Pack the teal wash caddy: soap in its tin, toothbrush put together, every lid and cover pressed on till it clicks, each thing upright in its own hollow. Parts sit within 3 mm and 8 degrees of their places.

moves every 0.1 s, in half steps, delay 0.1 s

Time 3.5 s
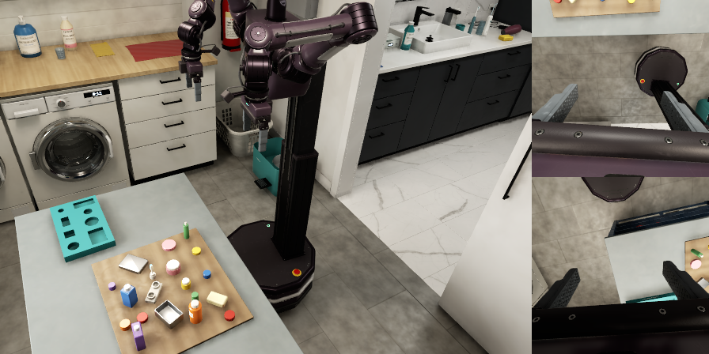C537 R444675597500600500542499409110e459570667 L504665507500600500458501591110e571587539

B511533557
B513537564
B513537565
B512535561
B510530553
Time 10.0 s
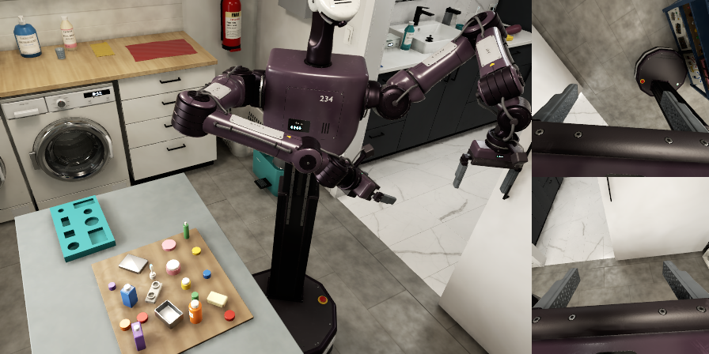C537 R591679479579546540541509409110e462629469 L649666464500600500400500510110e653587539

R525460483555536481500e475596505
R521444481556534477500e476596513
R512432469556534475500e473596522
R500430460558532476500e476594529
R487434448558532474500e477592537
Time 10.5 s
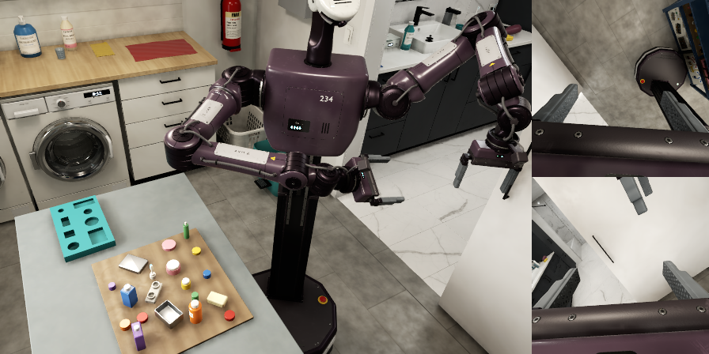C537 R596664470596509526517553417110e455655474 L649666464500600500400500510110e653588539

R473440436560532474500e478588543
R460452428562532474500e479582550
R454466423566532475500e485580552
R459482420576534476500e499578552
R471498417590532478500e517578549
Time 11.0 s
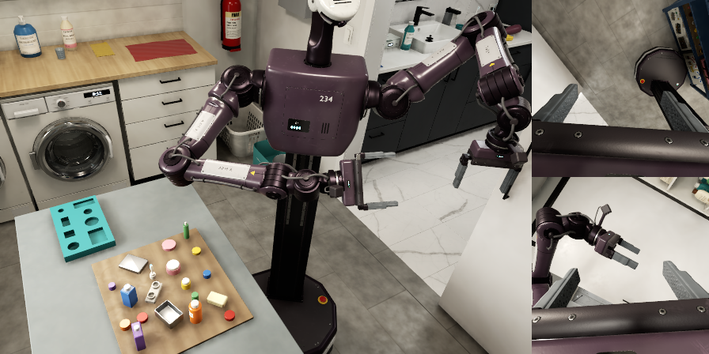C537 R586653449598481490514591461110e450678488 L648666464500600500400500510110e653588539

R480512423598530477500e534574545
R482526427603530474500e542570544
R477536432603530470500e546566547
R466548437601530468500e545560551
R455560443600532463500e545554553
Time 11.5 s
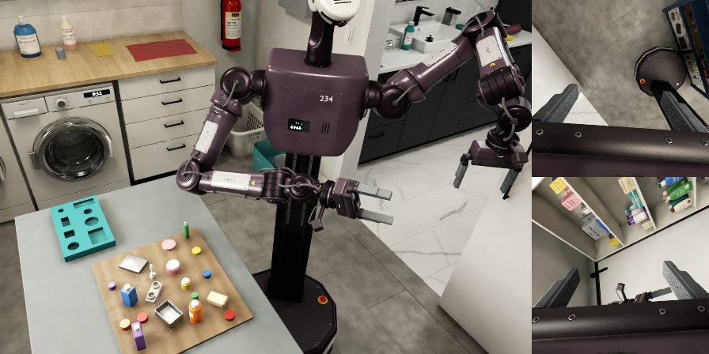C537 R580662428584490446539580546110e460696502 L649666464500600500400500510110e653588539

R446572450598536461500e545550557
R441584459594540461500e546544559
R434594469593542458500e546538561
R427598476589546458500e542532558
R414600480584552459500e539524552
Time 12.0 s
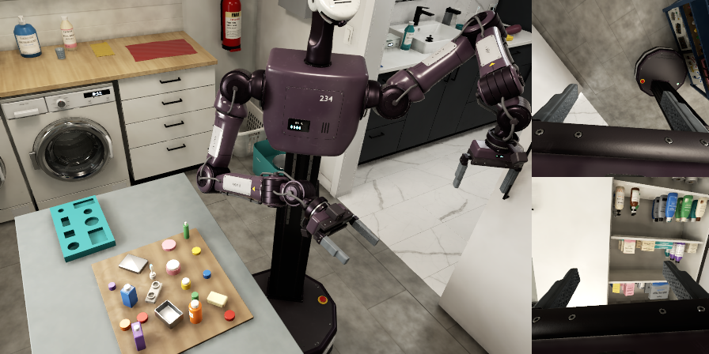C537 R562687416559524423579499561110e471708519 L649666464500600500400500510110e653588539

R396598481580560463500e534518543
R377594485573566466500e528512532
R364586489567572469500e523508521
R361576499560574472500e518504513
R365568512556572473500e513502506
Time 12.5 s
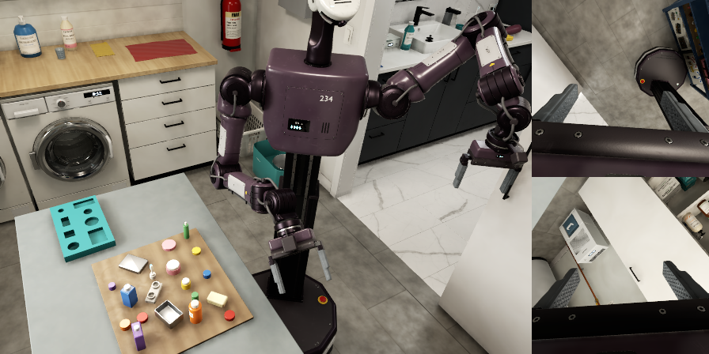C537 R528712413523564427585450484110e479712529 L649666464500600500400500510110e653588539

R374560523550572475500e508500501
R386554535545570478500e506500501
R399548545543566480500
R410544552539562481500
R422538554537560483500e504502501
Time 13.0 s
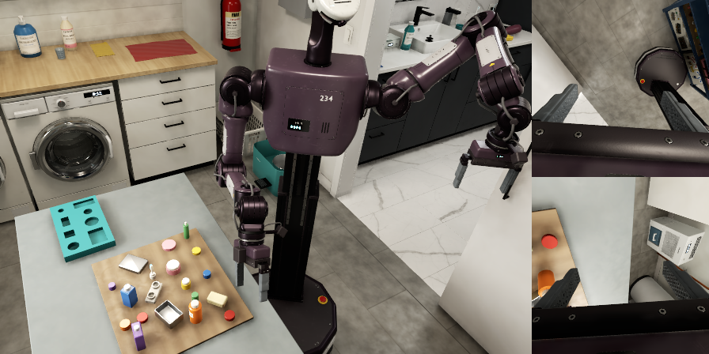C537 R498728423501589455540458419110e482712531 L649666464500600500400500510110e653587539

R432532555534556487500e508502499
R444528555530550488500
R454524554528546490500
R461518551526542489500
R467514546523536491500e506500499
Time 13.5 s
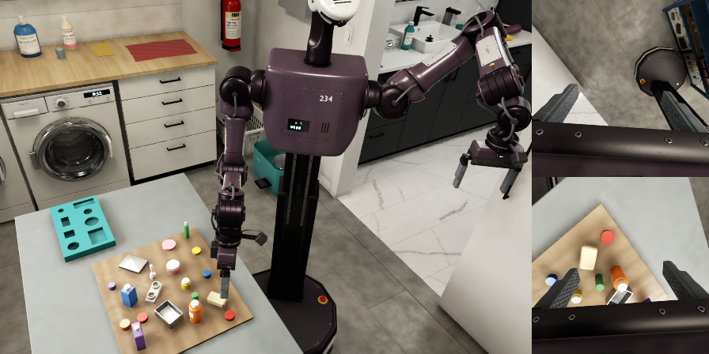C537 R484736437497598481496481402110e483712532 L649666464500600500400500510110e653588539

R476512541519530495500e508500499
R481510536517526496500
R484506530513520496500
R487504522508516497500
R492502517506510499500
